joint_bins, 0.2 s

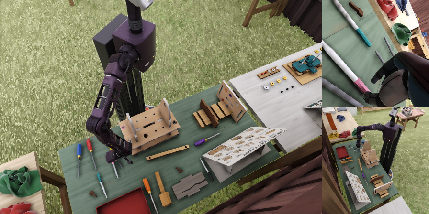R joints 34 72 -102 84 61 -65 152, 147 -492 43, -23 13 -96, -55 -83 2, 9, tips 13 24 104, 13 54 105, 6 36 61, -8 34 55, -18 33 49. Torso joints 873. Base. Camera 568 -636 1300, -25 43 -87, 85 52 1

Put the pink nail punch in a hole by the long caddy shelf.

123 119 128 109 132 137 120 14 128 128 128 128 127 128 128 128 128 128 128 128 128 128 128 128 128 128 128
